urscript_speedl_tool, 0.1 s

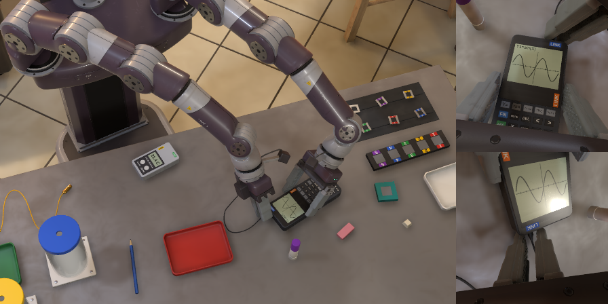R 128 1676 823, 28 88 -39, 50 -48 -72, 14. L 218 1668 856, -45 77 -45, -59 12 80, 79. Camera 1695, 2 86 51, 100 -2 0

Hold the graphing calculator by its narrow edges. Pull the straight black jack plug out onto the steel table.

speedl(in_tool([0.000, 0.000, 0.000, 0.00, 0.00, 0.00]), a=5) # right
rq_move(217) # right
speedl(in_tool([0.000, 0.000, 0.000, 0.00, 0.00, 0.00]), a=5) # left
rq_move(71) # left
